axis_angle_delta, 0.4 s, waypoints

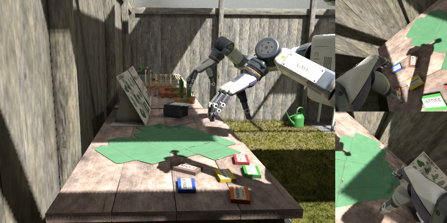R 556 -272 229, 0 -1 -100, 100 0 0, 96, tips 15 -12 123, 21 106 124, 4 106 125, -13 107 122, -28 104 102. L 569 263 211, 0 0 -100, -100 0 0, 96, tips 15 12 123, 21 -106 124, 4 -106 125, -13 -107 122, -28 -104 102. Base. Camera 839 1185 428, -8 -97 -21, -100 8 0

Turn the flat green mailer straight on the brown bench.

right position: 0.0 -0.4 -0.1; rotation: 0.99 -0.15 -0.01 0.3
left position: 0.0 -0.4 0.1; rotation: 0.98 -0.10 -0.14 0.3
base: -0.4 -9.8 8.0
